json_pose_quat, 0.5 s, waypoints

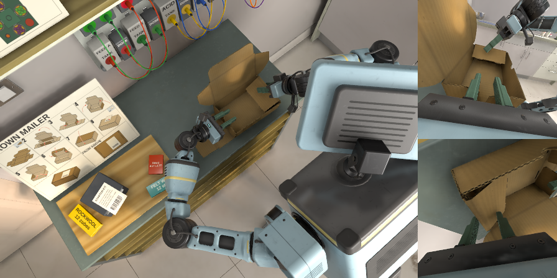R 543 -103 70, 61 23 -76, 3 95 31, 40. L 536 78 68, -2 -96 -27, -100 3 -1, 29. Base. Camera 218 367 1165, 26 -15 -95, -61 -79 -4
{"right": {"position": [0.543, -0.103, 0.070], "rotation": [0.313, 0.064, 0.936, 0.146], "gripper": 0.040}, "left": {"position": [0.536, 0.078, 0.068], "rotation": [0.428, 0.554, -0.574, 0.425], "gripper": 0.029}, "base": [0.000, 0.000, 0.000]}

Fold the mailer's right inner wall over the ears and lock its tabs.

{"right": {"position": [0.544, -0.105, 0.049], "rotation": [0.309, 0.026, 0.950, 0.036], "gripper": 0.020}, "left": {"position": [0.537, 0.076, 0.072], "rotation": [0.430, 0.557, -0.576, 0.415], "gripper": 0.042}}
